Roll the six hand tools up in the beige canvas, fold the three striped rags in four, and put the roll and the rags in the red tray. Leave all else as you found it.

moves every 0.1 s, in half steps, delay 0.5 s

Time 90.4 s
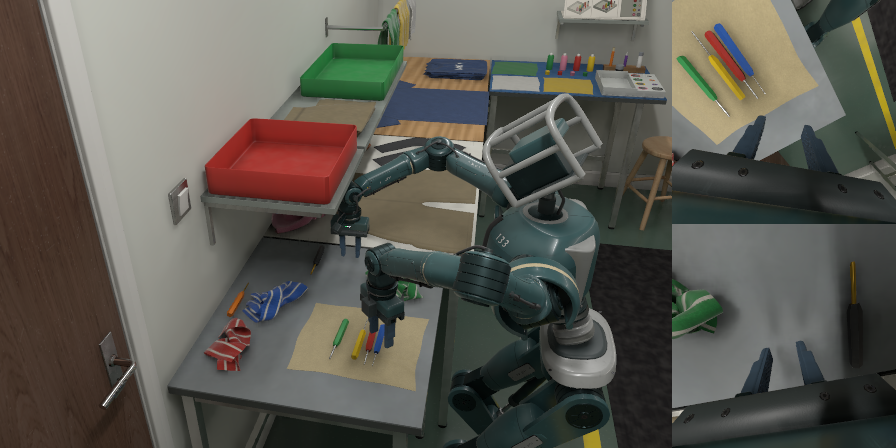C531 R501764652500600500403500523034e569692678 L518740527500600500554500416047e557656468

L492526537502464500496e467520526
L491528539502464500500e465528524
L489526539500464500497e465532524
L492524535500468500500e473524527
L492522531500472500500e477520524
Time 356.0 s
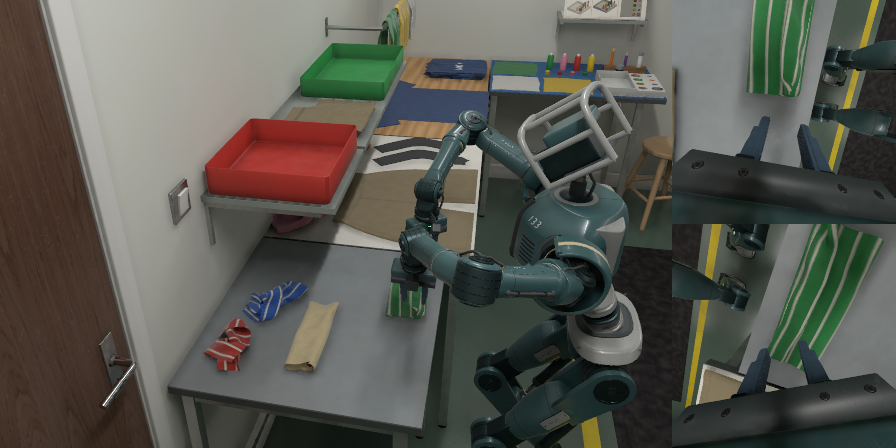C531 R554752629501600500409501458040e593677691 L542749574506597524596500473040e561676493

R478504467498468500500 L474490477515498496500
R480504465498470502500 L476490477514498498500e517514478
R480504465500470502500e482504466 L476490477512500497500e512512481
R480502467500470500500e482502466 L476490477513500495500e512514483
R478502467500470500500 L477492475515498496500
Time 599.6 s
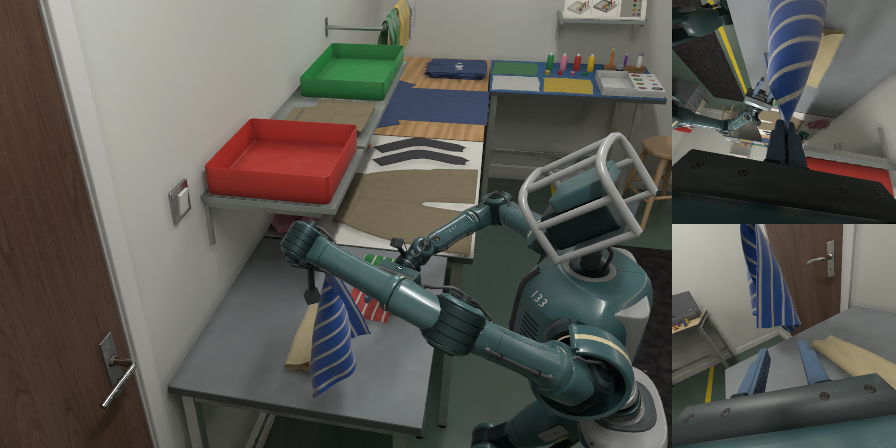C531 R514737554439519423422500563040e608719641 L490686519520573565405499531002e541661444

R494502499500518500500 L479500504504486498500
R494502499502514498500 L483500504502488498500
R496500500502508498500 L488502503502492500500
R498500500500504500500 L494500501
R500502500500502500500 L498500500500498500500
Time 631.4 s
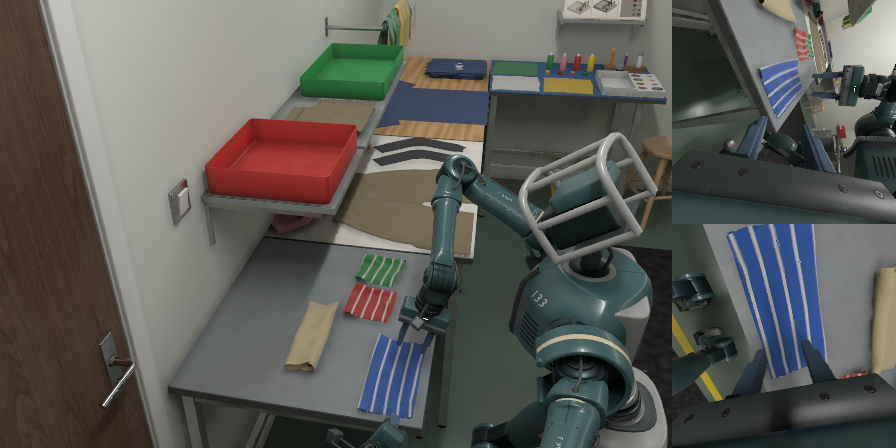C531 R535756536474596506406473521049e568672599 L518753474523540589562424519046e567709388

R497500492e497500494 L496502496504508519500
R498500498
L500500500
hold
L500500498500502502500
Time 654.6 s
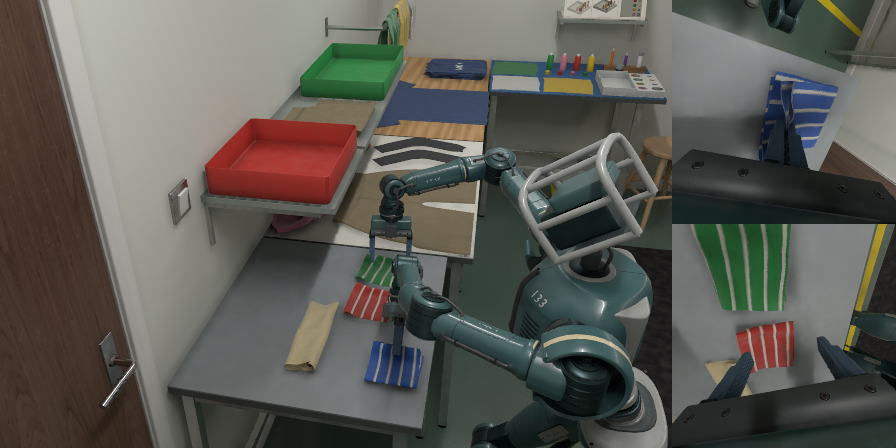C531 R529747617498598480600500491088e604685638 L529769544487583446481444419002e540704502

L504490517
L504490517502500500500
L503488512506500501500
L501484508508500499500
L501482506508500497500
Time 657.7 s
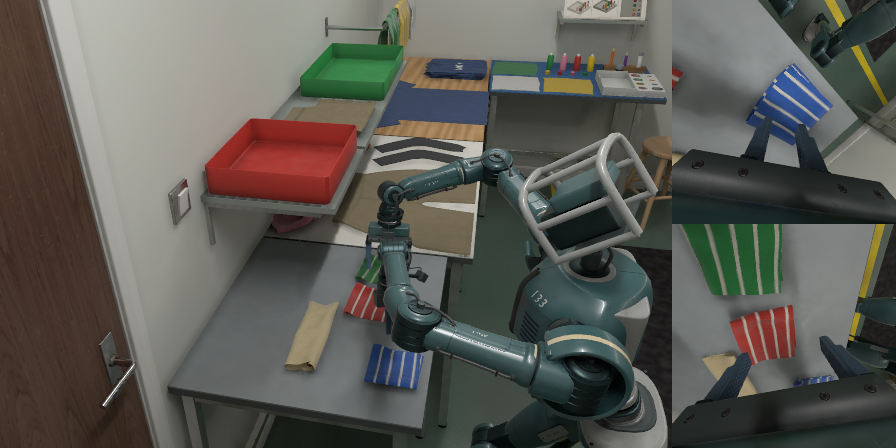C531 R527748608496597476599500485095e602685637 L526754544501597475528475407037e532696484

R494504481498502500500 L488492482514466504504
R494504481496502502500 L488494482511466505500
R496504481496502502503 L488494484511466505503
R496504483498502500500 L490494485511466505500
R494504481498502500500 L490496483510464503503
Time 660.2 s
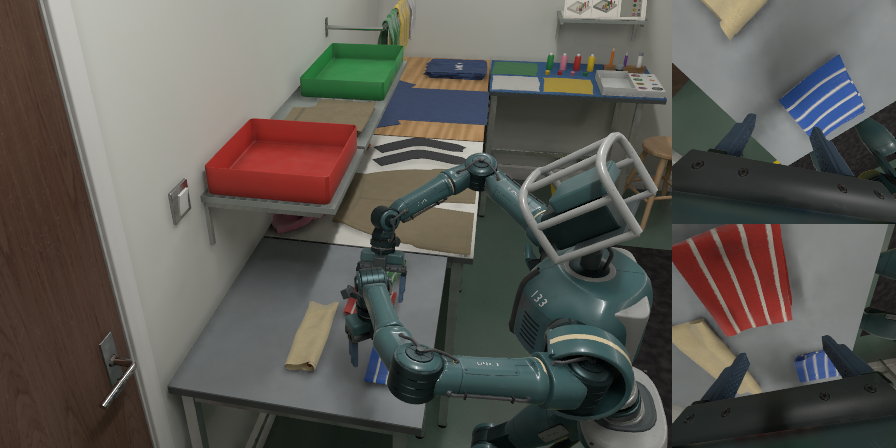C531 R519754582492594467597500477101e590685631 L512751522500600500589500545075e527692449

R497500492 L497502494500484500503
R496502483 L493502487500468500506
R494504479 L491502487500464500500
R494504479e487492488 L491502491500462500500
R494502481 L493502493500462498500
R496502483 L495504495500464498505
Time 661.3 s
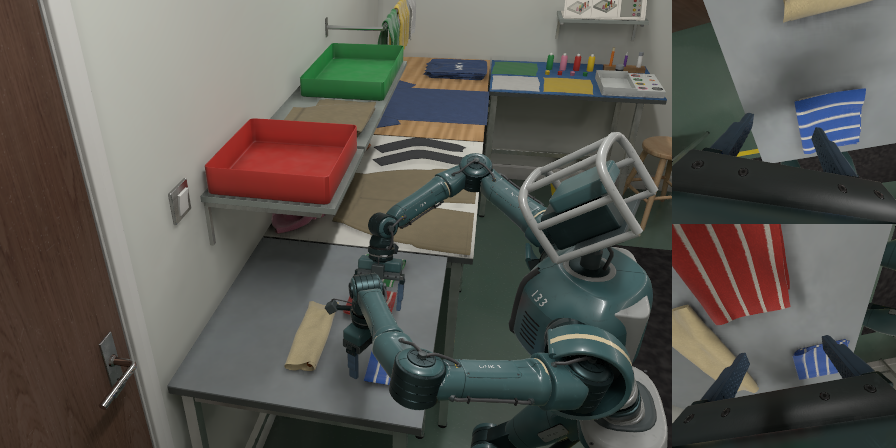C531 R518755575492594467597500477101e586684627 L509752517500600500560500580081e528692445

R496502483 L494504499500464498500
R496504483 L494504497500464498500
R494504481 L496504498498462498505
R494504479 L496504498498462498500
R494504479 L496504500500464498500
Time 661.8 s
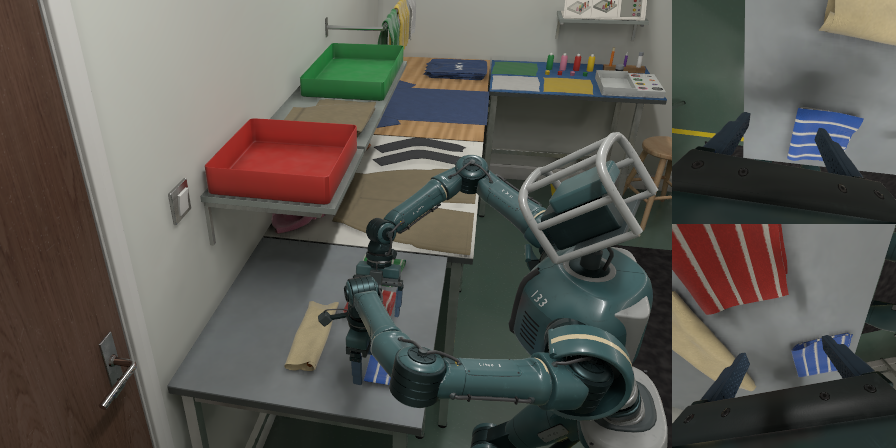C531 R516756570492594467597500477104e582684625 L508753517502600500528499596091e528691445

R496504481 L494506499500464500500
R496502481 L494506497500462500504
R494502481 L496504500500462498500
R494502481 L498504500500464498500
R494504481 L500506502502464498500
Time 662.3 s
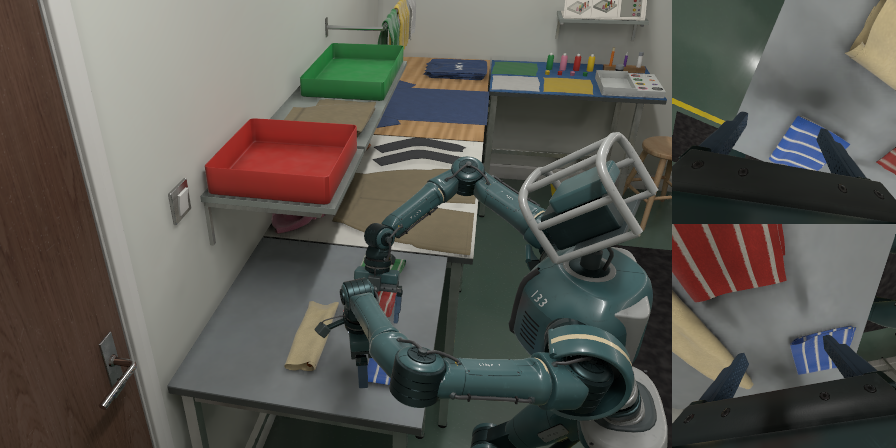C531 R515757564492594467597500477104e579684622 L507754516504600500492500600096e528691445

R494504481 L500506504502464498500
R496504481 L500506504502464496500
R496504481 L500506504504462496504
R494502481 L498506502504462498500
R494502479 L500506502502464498500
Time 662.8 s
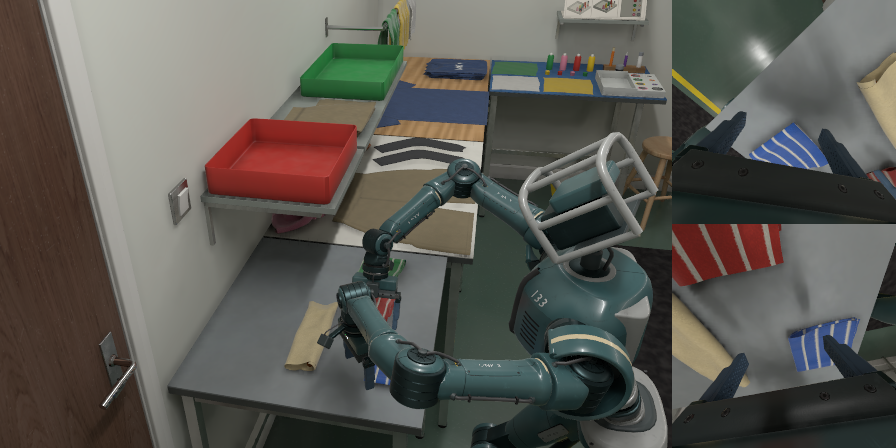C531 R513758559492594467597500477104e576684619 L505756516505600502458500591100e528691445

R496504481 L500506504502464498500
R496504483 L500506504502464498500
R494504481 L500506504502464498500
R494504481500500500503 L500506504502464498503
R496502483 L500506502502466498500
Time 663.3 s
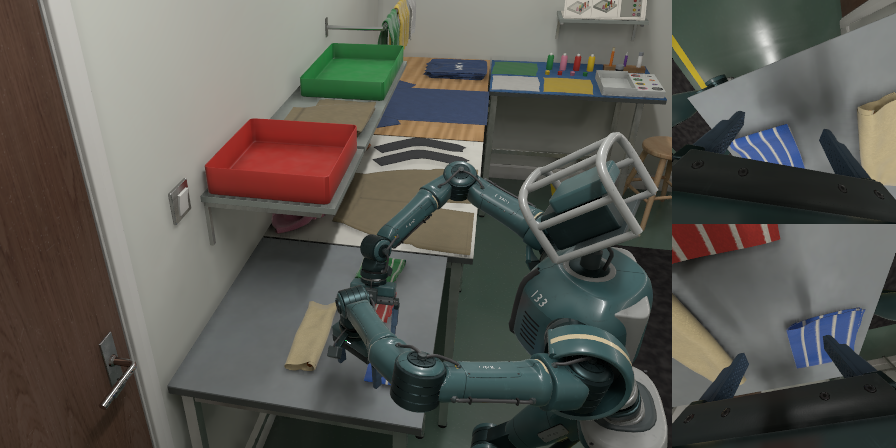C531 R512759554492594467597500477104e573684615 L505758517505600507429499570104e528692443

R496502485 L500504502502470498500
R497502488 L498502502502478498500
R499502492 L498502502502484498500
hold
L502502500500498500500
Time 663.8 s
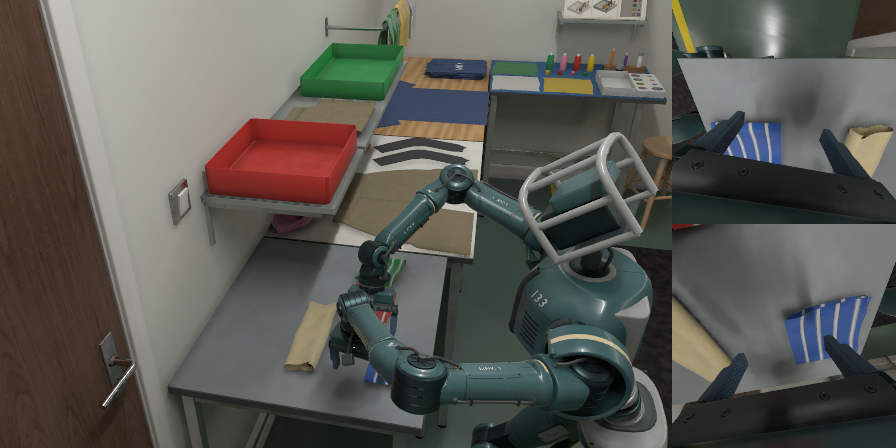C531 R510760549492594467597500477107e570685612 L505759518504599511409499541107e528692443

R500500500
L500500500
hold
B504496500
B510489500
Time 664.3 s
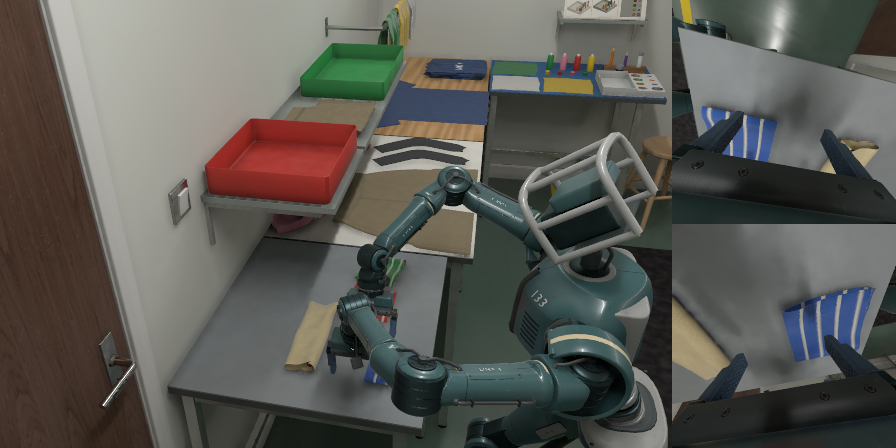C531 R510760546492594467597500477107e568685610 L505760519503599513403500523107e528692442

B517482500
B523475500
B528471500
B530469500
B530469501
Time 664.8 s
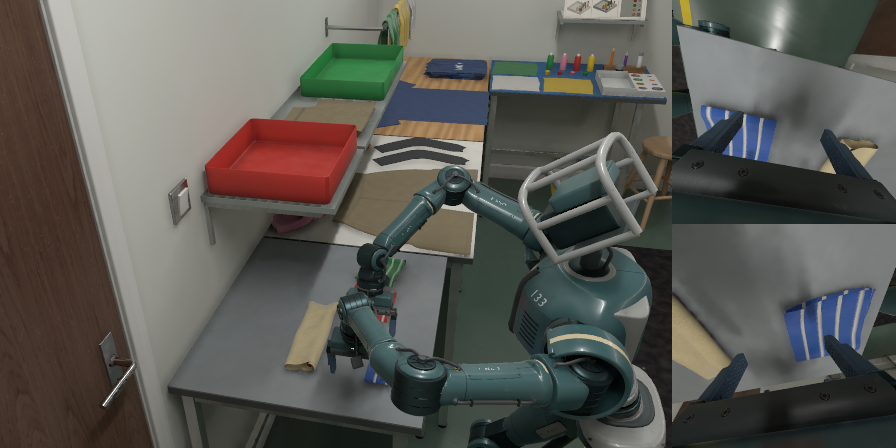C531 R509760547492594467597500477107e568685610 L504760520503599513403500523107e528692442

B529470501
B525473500
B520478500
B514485500
B507493500
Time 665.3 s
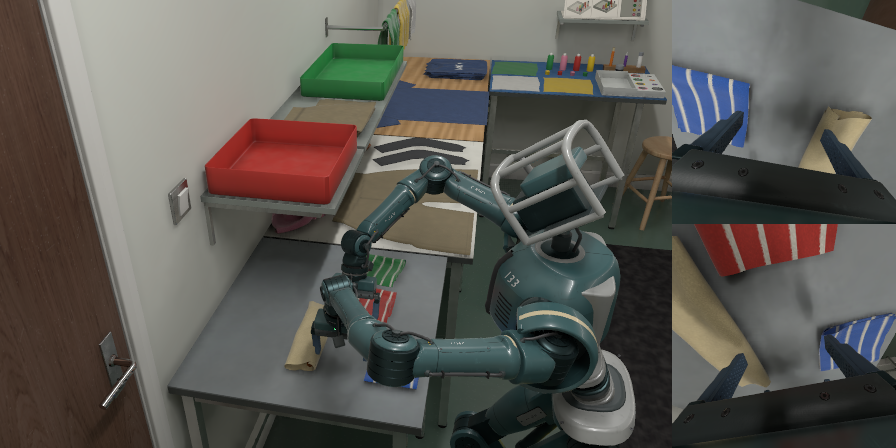C531 R499760565492594467597500477107e559685627 L494760538503599513403500523107e519692459

hold
hold
hold
hold
hold
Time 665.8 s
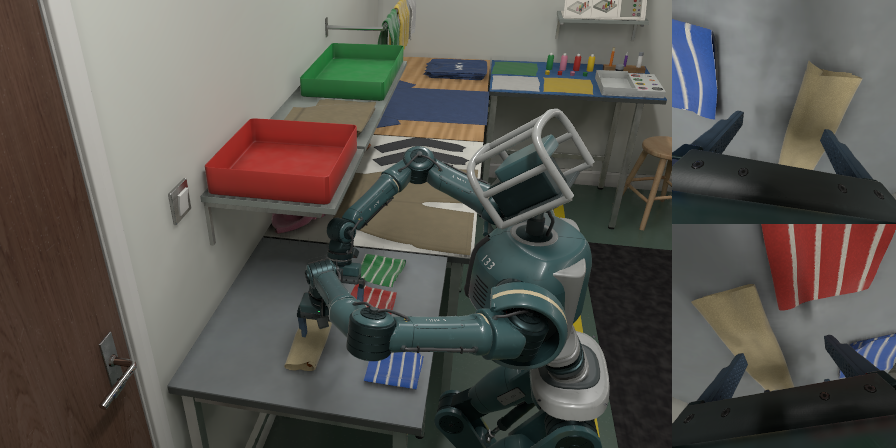C531 R490760580492594467597500477107e549685643 L486760552503599513403500523107e509692475

hold
R494502501 L494502501
R488504503 L488504503
R483504504 L483504504
R481504506 L481504506
R477506505 L477506507
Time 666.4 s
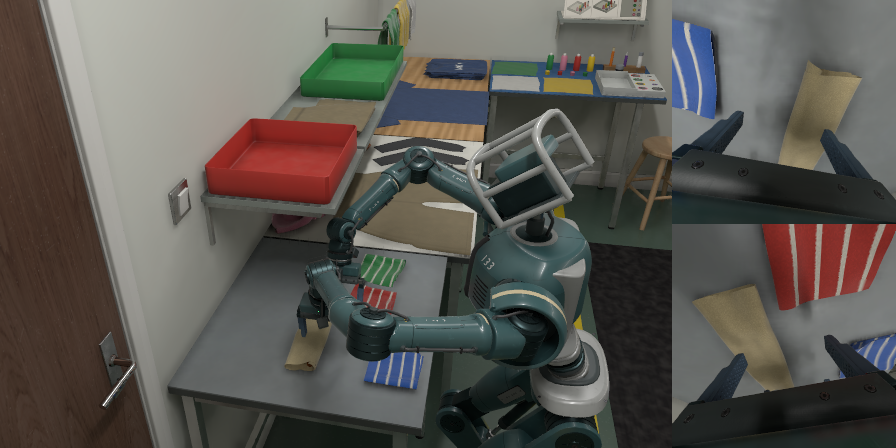C531 R490760579492594467597500477107e549685643 L486760552503599513403500523107e509692475

R475508507 L473508507
R473508507 L473510507
R473508507 L475510509
R475512505 L475514507
R477514505 L477516507
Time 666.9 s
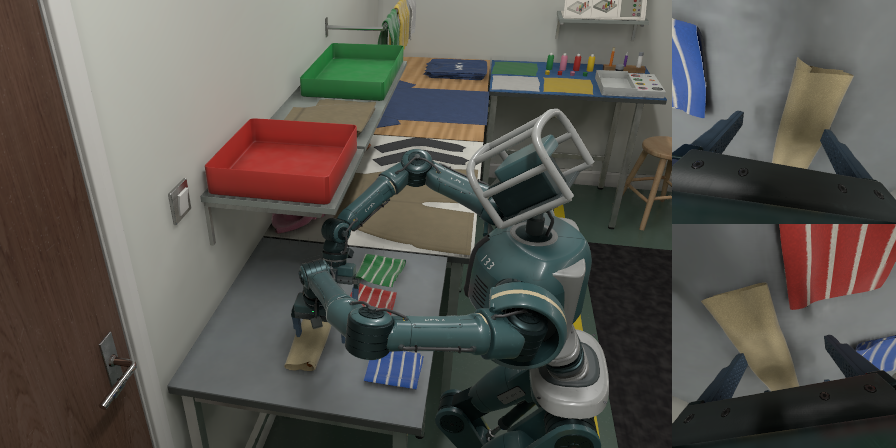C531 R487761580492594467597500477107e548686642 L482761553503599513403500523107e509693477

R483516504 L483520504
R492520503 L492522501
R496518500 L498518500
R500512500 L500512500
R502506500
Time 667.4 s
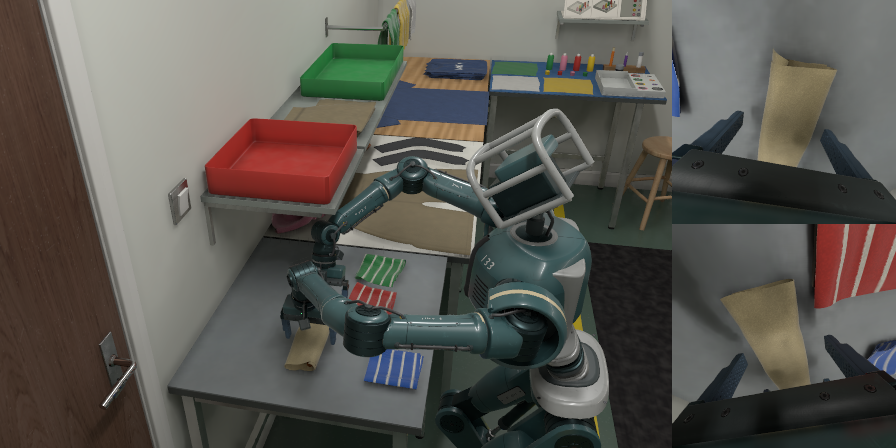C531 R480764582492594467597500477107e545691639 L475764555503599513403500523107e508696482

hold
hold
L500500500
R500502500 L500502500
R498504500 L500504500
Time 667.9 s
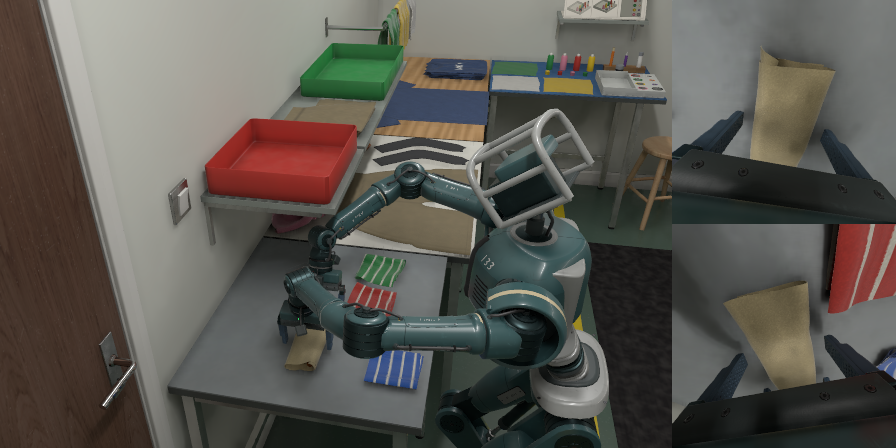C531 R478768583492594467597500477107e543694637 L473769555503599513403500523107e507699484

R498506500 L500506500
R500508500 L500508500
R500508500 L500508500
R500508500498502500500 L500510500
R500508500 L500510500
R500508500 L498508500
L498504500
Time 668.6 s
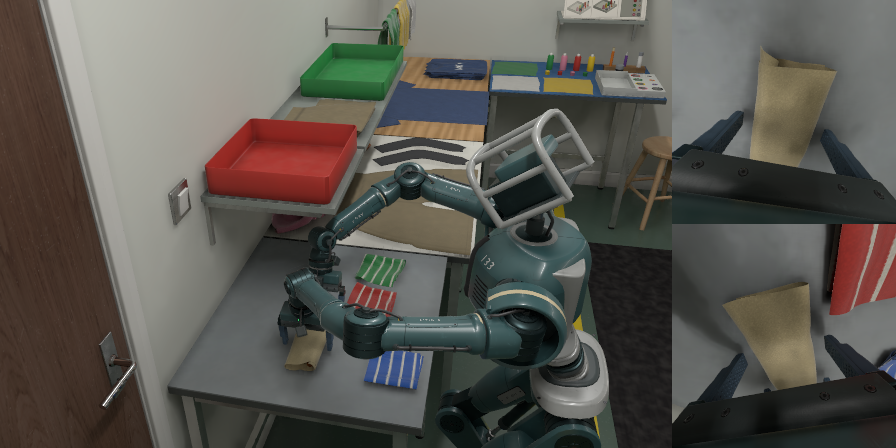C531 R478769583492594467597500477107e543694637 L473769555503599513403500523107e507700484

R500504500 L500502500
R500502500
hold
hold
R500500500500500500496 L500500500500500500496
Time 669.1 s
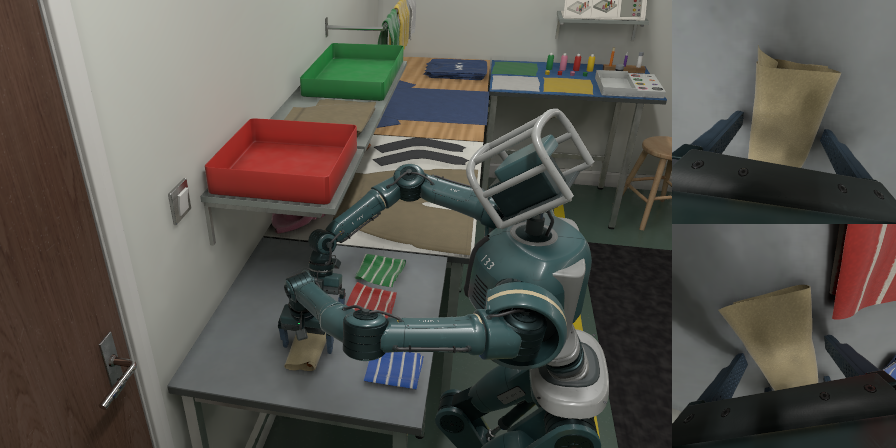C531 R478771583492594466597500476107e543696637 L473772555503599513403500523107e507701484

hold
L500500500500500500496
R500500500500500500496
hold
hold
R500500500500500500496 L500500500500500500496
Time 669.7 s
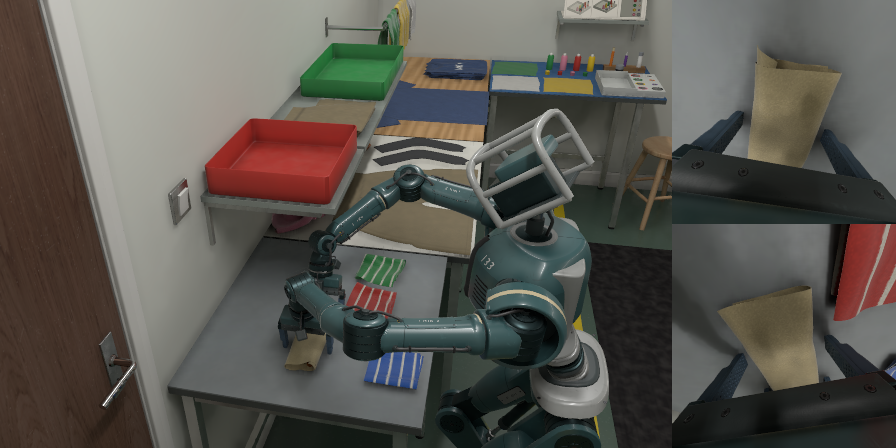C531 R478772583492594466597500476107e543696637 L473772555503599513403500523104e507701484

hold
R500500500500500500496 L500500500500500500496
hold
R500500500500500500497 L500500500500500500496
hold
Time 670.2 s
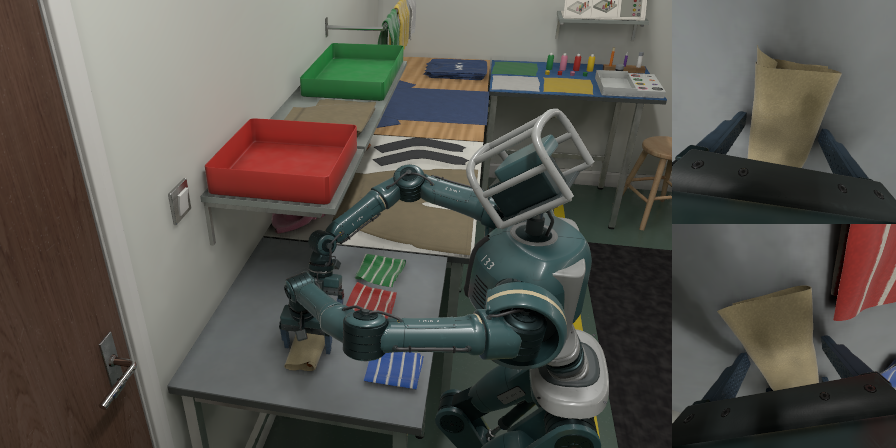C531 R478772582492594466597500476099e543696637 L473772555503599513403500523100e507701484

R500500500500500500496 L500500500500500500496
hold
R500500500500500500496 L500500500500500500496
hold
R500500500500500500497 L500500500500500500497
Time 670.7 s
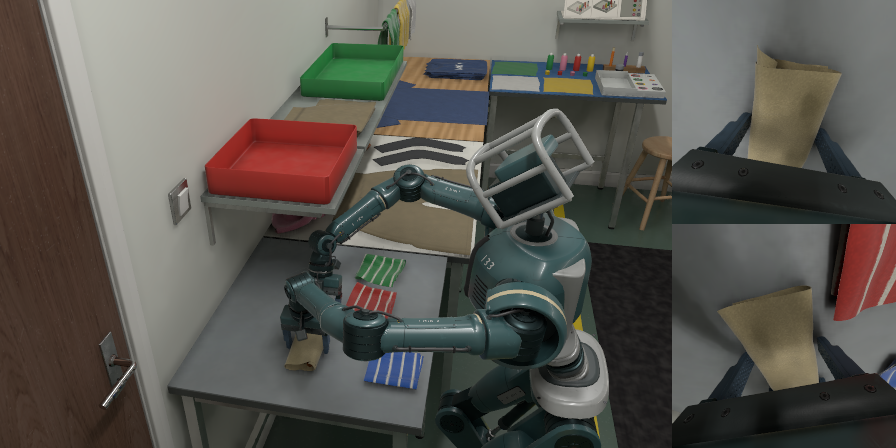C531 R478772582492594466597500476088e543696637 L473772555503599513403500523088e507701484

hold
hold
hold
R500500500500500500496 L500500500500500500496
hold
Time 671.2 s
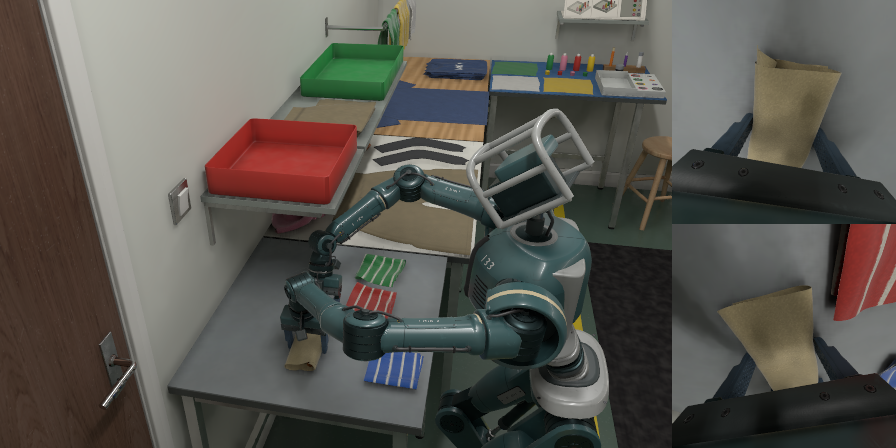C531 R478772582492594466597500476080e543696637 L473772555503599513403500523080e507701484

R500500500500500500496 L500500500500500500496
hold
R498500500500500500497 L502502500500502500496
hold
hold
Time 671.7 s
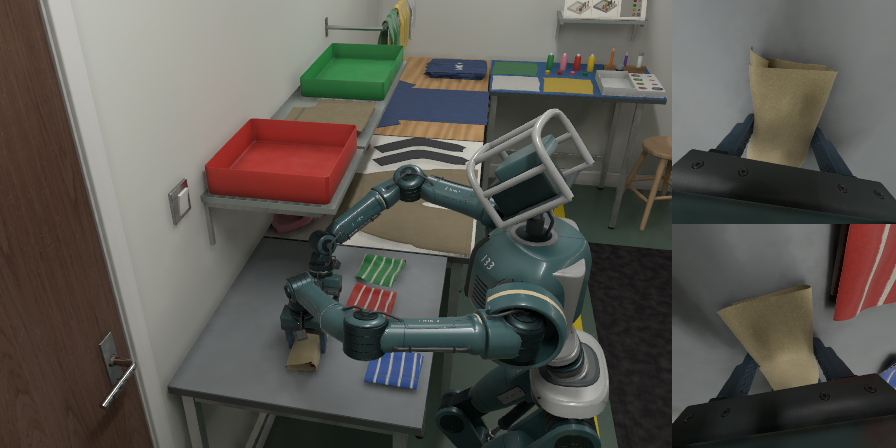C531 R478772582492594466597500476074e543696637 L473772555503599513403500523074e507701484

R498502500500502502496 L502504500500500498496
L500502500500500498496
R500500502500500500496 L500500500500500500496
L500500500500500500496
R500500500500500500496
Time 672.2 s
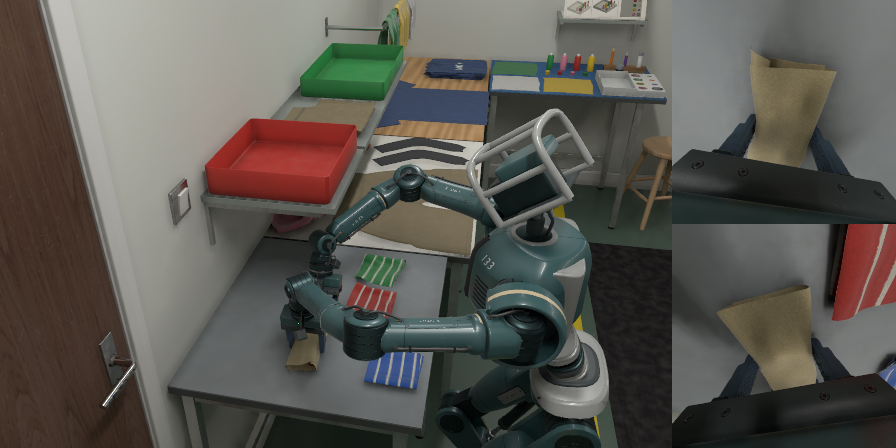C531 R478771582493594466597499477069e543696637 L473772555502599514403499523069e507701484

L500500500500502500497
R498500500500500500490
hold
R500500500500502500509
R500500500
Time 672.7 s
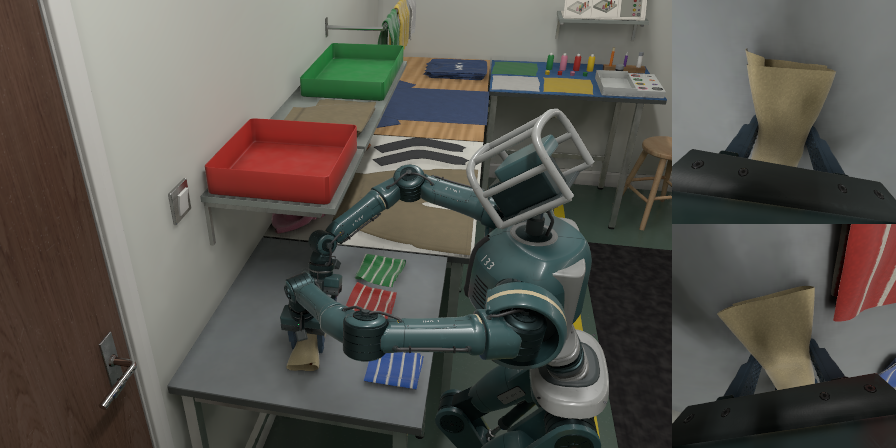C531 R478772583492594466597500477060e543696638 L473772555503599514403500523060e507701484

hold
hold
hold
R500500500500500500496 L500500500500500500496
hold
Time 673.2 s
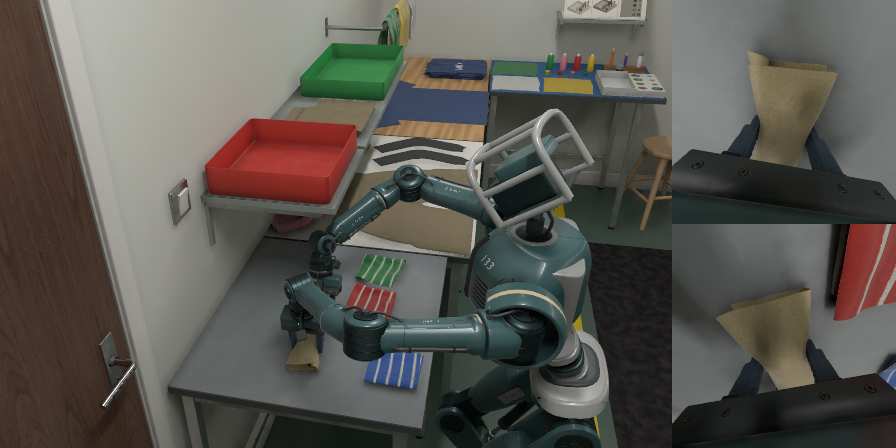C531 R478772583492594466597500476058e543696637 L473772556503599514403500524058e507701484

L500500500500500500496
R500500500500500500496
L500500500500500500497
R500500500500500500497
hold
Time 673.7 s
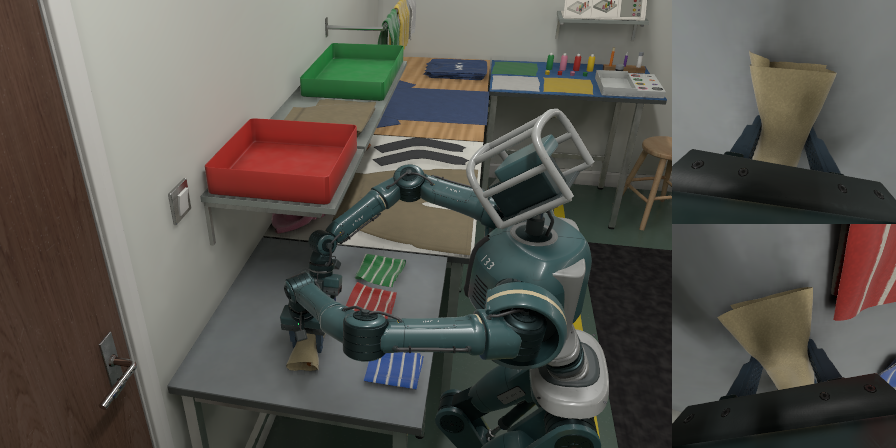C531 R478772582492594466597500476055e543696638 L473772556503599514403500524054e507701484

hold
R500500500500500500496 L500500500500500500496
hold
R498500500500500500497 L500502500500500500496
hold
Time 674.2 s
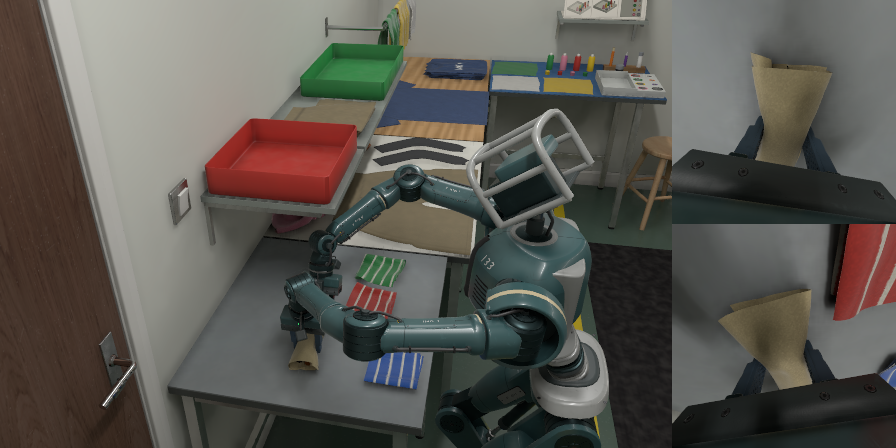C531 R478772582492594466597500476048e543696638 L473772556503599514403500523048e507701484

hold
R500500500500500500496
hold
R498500502
L502500500500502500506
